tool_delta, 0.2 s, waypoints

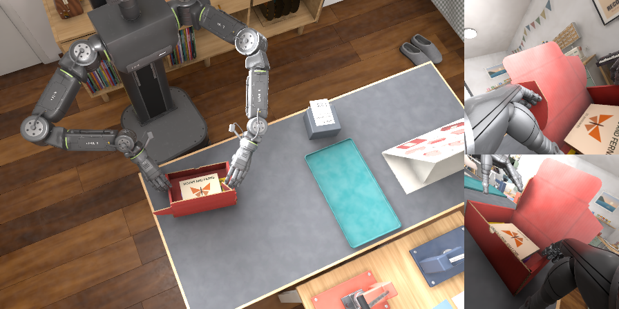R -224 1363 439, 30 95 -7, 52 -23 -82, 81, tips 12 -11 103, 18 89 104, 4 90 105, -10 90 102, -24 88 86. L 23 1303 428, -39 82 -42, 17 52 84, 81, tips 13 11 103, 18 -88 105, 3 -90 105, -11 -90 102, -23 -87 86. Base. Camera 1440, 2 93 36, 100 -3 0

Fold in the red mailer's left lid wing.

R499499506503500500500t500500500m500492502l500500500 L479527478502493490500t500500500i500498499m500500500r500500500l500499500 B500500500
